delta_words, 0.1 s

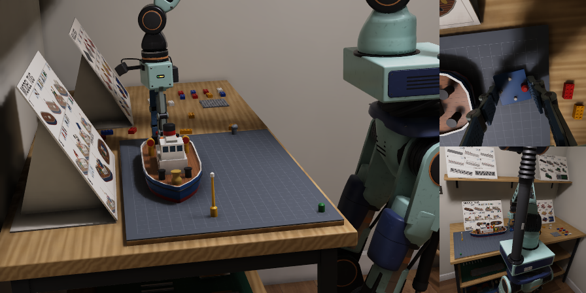R -164 464 1720, 0 100 0, -30 0 95, 55. Base. Camera 1321, -1 28 96, 100 4 0

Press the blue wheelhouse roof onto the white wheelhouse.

R right 1 up 33 near 11 cw 4 close 10 B500500500
